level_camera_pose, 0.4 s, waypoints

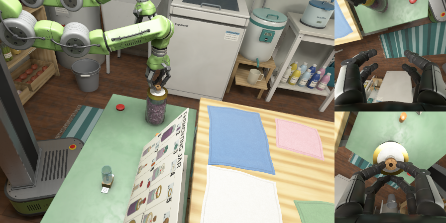R 19 602 852, 0 100 0, -87 0 -49, 19, tips 18 -15 146, 18 19 146, -18 5 146, -18 -5 146. L -31 473 1063, 24 97 -6, -89 24 40, 60, tips 18 38 147, 18 -37 146, -18 -37 146, -18 37 146. Base. Camera 802, 7 66 74, 99 -11 0
R505650463500600500413500451019t500500500i500500500m500500500r500500500 L492618516524597494411524540060t500500500i500500500m500500500r500500500 B500500500

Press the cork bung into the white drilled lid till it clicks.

R506652463500600500402500481004t500522490i500468484m500471481r500529481
